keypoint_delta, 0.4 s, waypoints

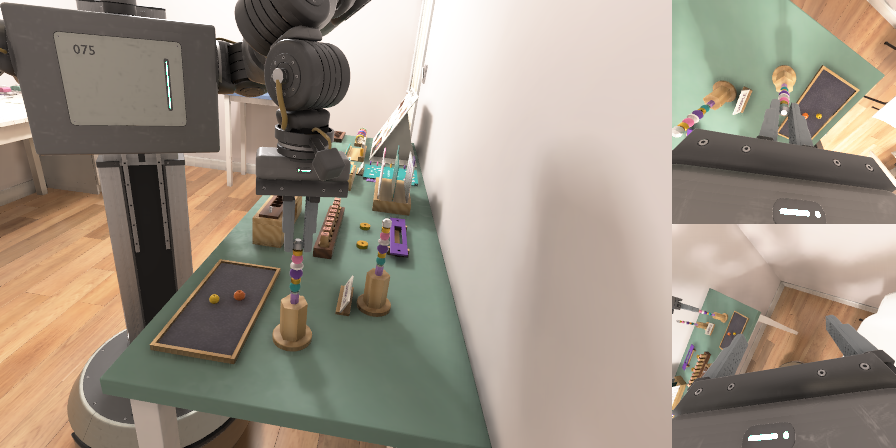R -612 67 420, 52 72 -46, -82 27 -50, 110. L -29 241 455, 0 100 0, -99 0 -15, 14. Base. Camera 407, 4 42 91, 100 -9 0

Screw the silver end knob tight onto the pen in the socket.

R500500500 L501499501520500519479500479 B500500500
